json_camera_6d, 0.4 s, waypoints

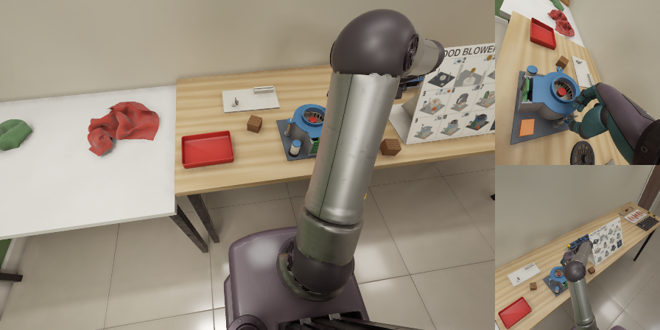R 296 -185 722, -5 49 87, -90 -41 18, 23, tips 15 28 124, 23 65 125, 6 66 125, -10 40 66, -21 39 60. Base. Camera 646, 0 -52 -86
{"arm": {"position": [0.296, -0.185, 0.722], "rotation": [-0.443, 0.773, -0.454, -0.895, -0.408, 0.179], "gripper": 0.023, "thumb": [0.015, 0.028, 0.124], "index": [0.023, 0.065, 0.125], "middle": [0.006, 0.066, 0.125], "ring": [-0.010, 0.040, 0.066], "little": [-0.021, 0.039, 0.060]}, "base": [0.000, 0.000, 0.000]}

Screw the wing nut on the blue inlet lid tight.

{"arm": {"position": [0.297, -0.173, 0.739], "rotation": [-0.278, 0.821, -0.498, -0.959, -0.269, 0.092], "gripper": 0.014, "thumb": [0.015, 0.032, 0.124], "index": [0.023, 0.061, 0.125], "middle": [0.006, 0.061, 0.125], "ring": [-0.010, 0.040, 0.066], "little": [-0.021, 0.039, 0.060]}, "base": [0.000, 0.000, 0.000]}
